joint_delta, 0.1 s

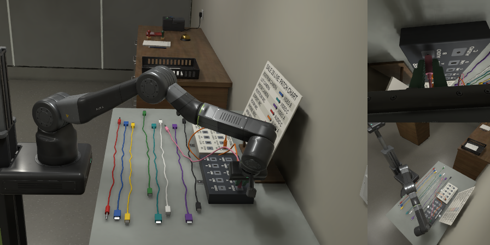R joints 28 73 24 34 102 -117, 692 -257 929, 0 62 -78, -100 -1 0, 13. Torso joints 476. Base. Camera 369 -1478 1664, 9 91 -39, 100 -8 6

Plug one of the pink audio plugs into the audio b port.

R497508502494492498488
